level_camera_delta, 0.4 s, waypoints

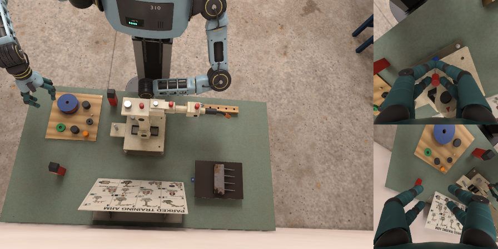R -456 972 428, 14 97 -22, 84 0 54, 45, tips 19 -31 131, 19 30 131, -19 30 131, -19 -30 131. L -64 1203 497, 1 100 0, 85 0 -53, 0, tips 18 6 130, 19 -7 131, -19 -15 131, -19 15 131. Base. Camera 1325, 10 94 33, 99 -11 0

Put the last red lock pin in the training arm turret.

R500500500500500500501t500501499i500500500m500500500r500499500 L501504500500500501500t500497499i500503498m500505498r500495498 B500500500
